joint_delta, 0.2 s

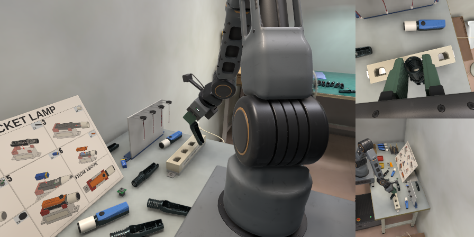R joints 60 21 133 -75 -27 25, 342 -323 170, 62 -21 -75, -11 -98 18, 25. Torso joints 577. Base. Camera 47 375 490, 41 -82 -40, -90 -44 0

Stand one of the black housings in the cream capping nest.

R567554438434379527495 B500500500
